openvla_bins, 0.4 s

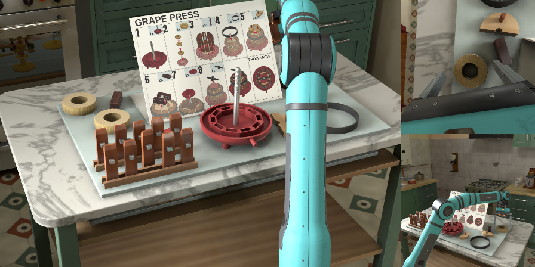R 318 -227 2000, 30 94 17, -78 35 -52, 110. Camera 914, 1 -86 -52

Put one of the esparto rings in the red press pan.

128 141 136 128 128 128 255
